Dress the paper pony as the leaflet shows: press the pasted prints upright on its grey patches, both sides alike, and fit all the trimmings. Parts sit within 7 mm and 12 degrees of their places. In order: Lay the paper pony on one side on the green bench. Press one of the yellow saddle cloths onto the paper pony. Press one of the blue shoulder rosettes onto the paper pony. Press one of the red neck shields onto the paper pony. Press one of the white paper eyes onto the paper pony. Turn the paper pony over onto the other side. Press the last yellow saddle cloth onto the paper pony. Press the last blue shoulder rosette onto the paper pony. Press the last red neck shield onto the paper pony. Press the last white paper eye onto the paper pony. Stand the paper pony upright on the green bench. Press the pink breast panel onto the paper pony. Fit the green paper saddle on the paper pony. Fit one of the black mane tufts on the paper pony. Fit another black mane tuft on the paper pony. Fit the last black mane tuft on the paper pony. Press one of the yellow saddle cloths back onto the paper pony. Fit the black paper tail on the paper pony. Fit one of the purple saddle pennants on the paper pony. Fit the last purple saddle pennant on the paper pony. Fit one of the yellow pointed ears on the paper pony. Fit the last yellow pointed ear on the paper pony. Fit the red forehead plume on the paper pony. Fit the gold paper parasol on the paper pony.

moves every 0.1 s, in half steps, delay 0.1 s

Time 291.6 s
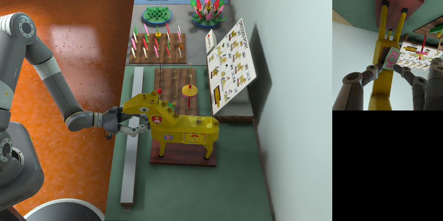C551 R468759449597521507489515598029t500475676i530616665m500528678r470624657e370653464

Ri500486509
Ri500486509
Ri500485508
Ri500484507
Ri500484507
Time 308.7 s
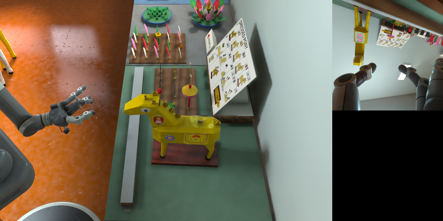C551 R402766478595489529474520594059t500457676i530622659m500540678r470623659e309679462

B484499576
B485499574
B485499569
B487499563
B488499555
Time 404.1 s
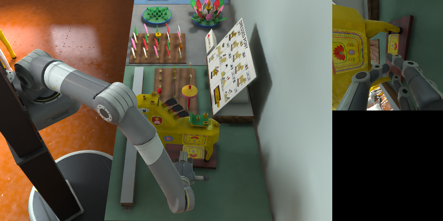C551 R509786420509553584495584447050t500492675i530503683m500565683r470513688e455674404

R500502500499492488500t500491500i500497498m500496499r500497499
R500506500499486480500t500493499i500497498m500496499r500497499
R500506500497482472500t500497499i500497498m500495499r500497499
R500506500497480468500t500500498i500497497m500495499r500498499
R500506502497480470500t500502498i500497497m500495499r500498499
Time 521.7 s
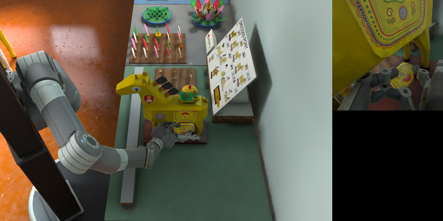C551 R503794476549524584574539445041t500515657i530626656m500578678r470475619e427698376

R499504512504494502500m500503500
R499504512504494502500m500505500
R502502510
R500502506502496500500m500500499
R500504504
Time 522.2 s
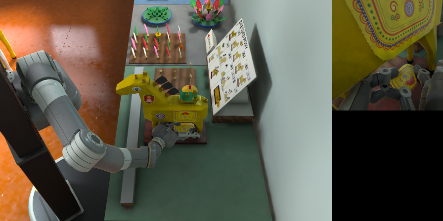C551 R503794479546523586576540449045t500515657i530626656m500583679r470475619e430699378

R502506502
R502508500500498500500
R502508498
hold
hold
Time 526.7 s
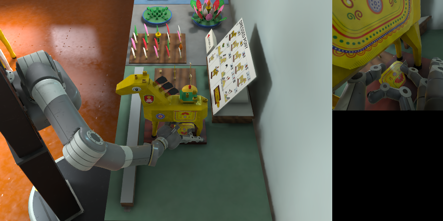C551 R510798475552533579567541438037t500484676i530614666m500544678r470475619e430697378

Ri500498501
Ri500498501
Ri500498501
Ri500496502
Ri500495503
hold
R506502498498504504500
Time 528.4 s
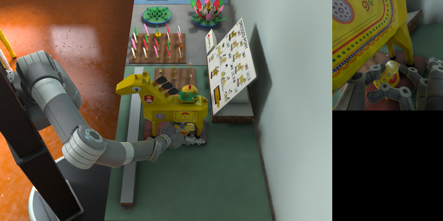C551 R514800473555543572558542430036t500483676i530606671m500543678r470475619e431695378

hold
Rt500488500i500489506m500491501
hold
Ri500490505m500490500
Ri500494502m500489500
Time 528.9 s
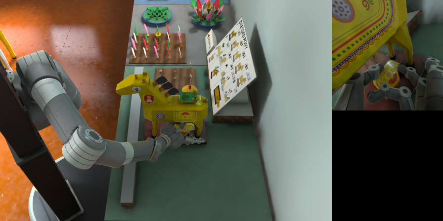C551 R514800473555543572558542430037t500476676i530599675m500537679r470475619e430695378

Ri500497501m500490499
hold
hold
Rm500494499
Rm500492499
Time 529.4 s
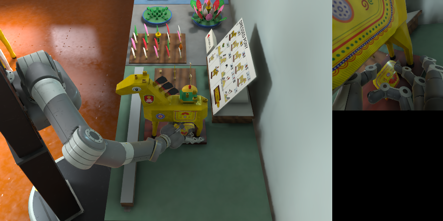C551 R514800473555543572558542430032t500472676i530593677m500527679r470475619e430695378

Rm500491498
Rm500498500
Rm500503500
R500500500498500500500m500504501
R504502496494502502500
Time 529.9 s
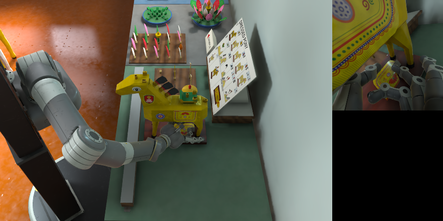C551 R514800473555543572558542430026t500472676i530593677m500521678r470475619e430695378

R508504492490502504500
R510506490488502503500m500501500
R510508490486504503500
R508506492488504503500e490504494
R506504492490502504500e504492502
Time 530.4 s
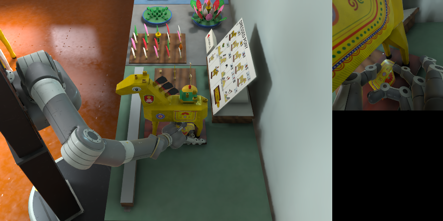C551 R516801471555551566556537425029t500472676i530593677m500524678r470475619e429695377

Re504492502
hold
hold
hold
hold
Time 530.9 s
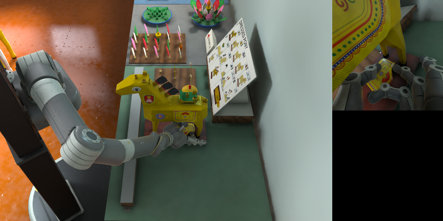C551 R517802470555554563554534423029t500472676i530593677m500524678r470475619e429694377

Ri500499500m500493501
hold
Ri500498500m500493501
Ri500498500m500491499
Ri500497500m500492499
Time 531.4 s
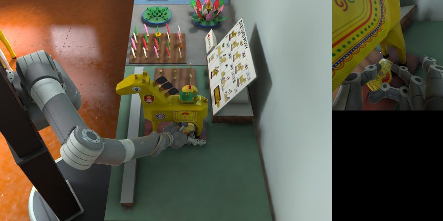C551 R517802470555554563554534423024t500472676i530592677m500518679r470475619e429694377

Ri500496500
Ri500496501
Ri500496501
hold
hold
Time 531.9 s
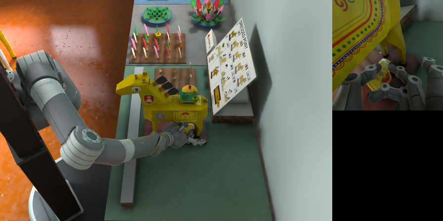C551 R517802470555554563554534423016t500472676i530586678m500511678r470475619e429694377

R502500500500502504500e508488504
R502502498500504506500e518480511
R502502498500504508500e519474513
R504500498500504508500
R504502498500504508500e517478513
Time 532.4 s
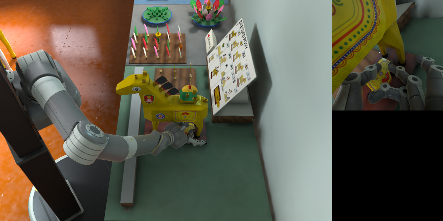C551 R517802470554557562551537422016t500472676i530585678m500511678r470475619e432690379

R502502498500504508500
R504500498500506508500
R502500496500506508500
R502500498500504506500
R504502498500504506500
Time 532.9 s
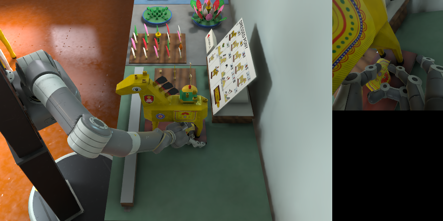C551 R518803469553561559544540420016t500472676i530585678m500511678r470475619e436686382

R504502498500504508500
R502500498500504508500
R500500498
hold
hold
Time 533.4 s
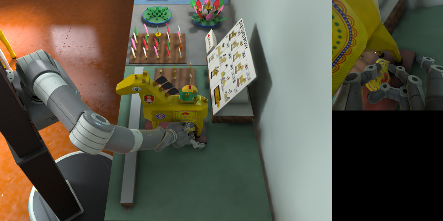C551 R519803468551564558539543418016t500472676i530585678m500511678r470475619e437684384

hold
Rt500508499
hold
Rt500508499
Rt500508499
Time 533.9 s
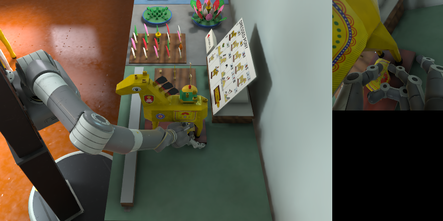C551 R519803468551564558539542418010t500477675i530585678m500511678r470475619e437684384

Rt500508499
Rt500508499
Rt500508498
Rt500508498
Rt500508498
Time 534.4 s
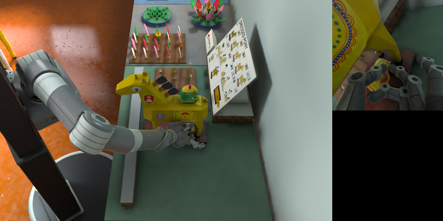C551 R519803468551564558539542418001t500487674i530585678m500511678r470475619e437684384

Rt500507499m500498499
Rt500507499m500496498
Rt500507498m500494498
Rt500511495m500493497
Rt500513493
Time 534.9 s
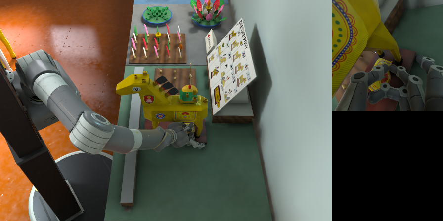C551 R518803468551564558539542418000t500491674i530585678m500513679r470475619e437684384

hold
Rt500511494m500492497
hold
hold
hold
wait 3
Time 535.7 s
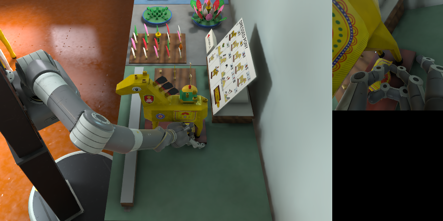C551 R518803469551564558539542418000t500492673i530585678m500514679r470475619e438684384

R502500494
R503500488e492502494
R503500484e494496496
R501500486e496496498
R501500486e494496496
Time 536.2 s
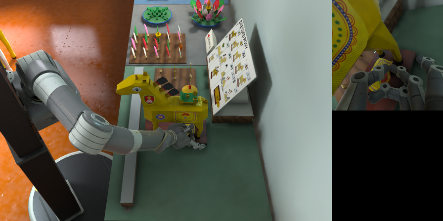C551 R519803467551564558539543419000t500492673i530585678m500514679r470475619e437684383

R499500484e492498494
R499500484
R499500486
R500500490
hold
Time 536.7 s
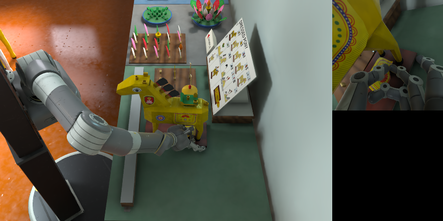C551 R519803464551564558539543419000t500492673i530585678m500514679r470475619e436683383

R500500496
hold
hold
R501500486500498500500
R501500476500496500500e508480508
R499500472500496500500e511476513
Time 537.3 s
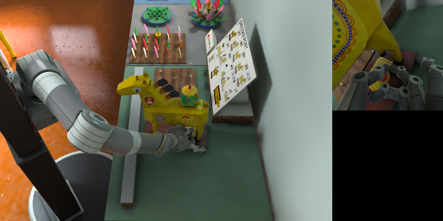C551 R519803462551564558540543419000t500492673i530585678m500514679r470475619e436682383

R499500474500496500500
R499500472498496500500
R499500470498496500500
R499500470500496500500i500498500
R499500472500494500500
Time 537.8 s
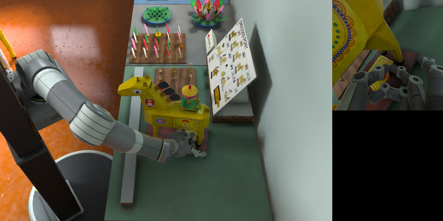C551 R519803456549564560542542420000t500492673i530586678m500514679r470475619e439676386

R499500472i500496501
R499500472498496500500i500494502m500495498
R499500482
R500500492500496500500
hold
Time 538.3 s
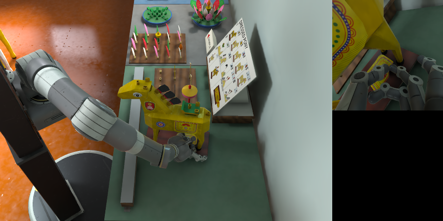C551 R518803451548564561544542421000t500492673i530587677m500514679r470475619e441673388

hold
R501500482500494500500
R502500466500492500500
R502500458498490500500
R500500460498490500500
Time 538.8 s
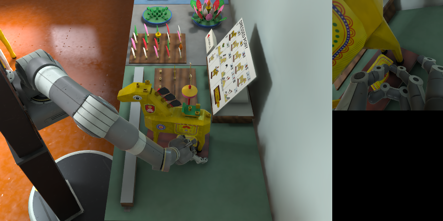C551 R519803447546564562546543422000t500493673i530587677m500514679r470475619e442672390

R502500460500490500500
R502500460500490500500
R502502460500490500500
R500502460500490500500
R500500458500490500500
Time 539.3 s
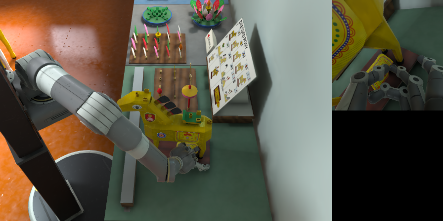C551 R519803438541564565552543426000t500493673i530587677m500514679r470475619e444672392

R500500458500490500500
R502502460498490500500
R502502460498490500500
R502500460500492500500
R500500464500492500500
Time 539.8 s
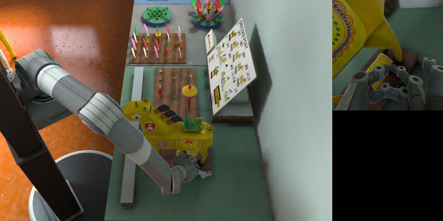C551 R520803428536564568557542430000t500493673i530587677m500514679r470475619e445674393

R499500476
hold
hold
hold
hold
hold
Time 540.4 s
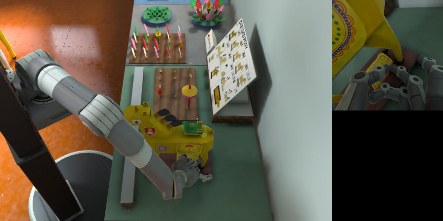C551 R520803425535564569558542431000t500494673i530587677m500514679r470475619e445675393

hold
hold
hold
hold
hold
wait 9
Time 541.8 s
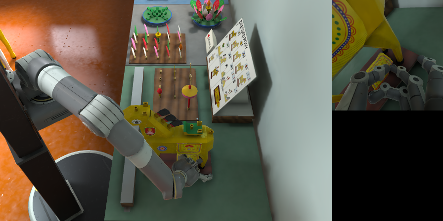C551 R520803425535564569559542431000t500494673i530587677m500514679r470475619e445675393

hold
hold
hold
hold
hold
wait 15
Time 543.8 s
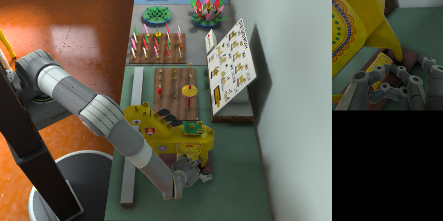C551 R520803425535564569559542431000t500494672i530587677m500514679r470475619e445675393

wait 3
R500502500500500500500
R500502502500502500500
R500500504500504500500
R500500504500504500500i500498501
R500502506500504500500i500497501
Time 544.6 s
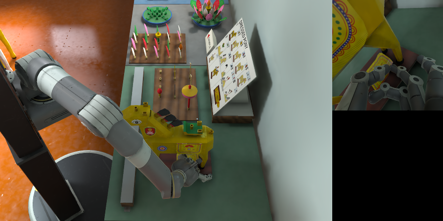C551 R519803425537564568557542429000t500495672i530586678m500515679r470475619e445674392

R500502506500504500500i500496502m500495498
R502502508500504500500t500506497i500495502
R502502508500504500500
R502502510502506500500
R501502512502506500500i500496501
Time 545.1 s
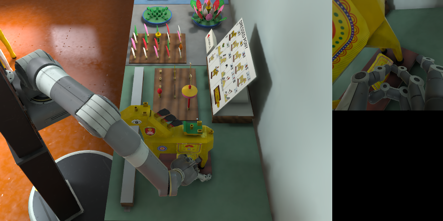C551 R519803425540564565553542426000t500497671i530584678m500516679r470475619e444673391

R501502512500504500500
R501502512500504500500
hold
Ri500502499
Ri500504499
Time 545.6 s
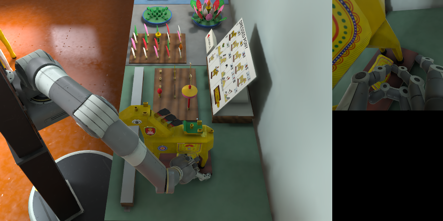C551 R520803427543564564550542424000t500497671i530583679m500517679r470475619e442672390

Ri500505498m500495499
Ri500502499
Ri500499500
Rt500489505m500495500
Rt500492502m500496500
hold
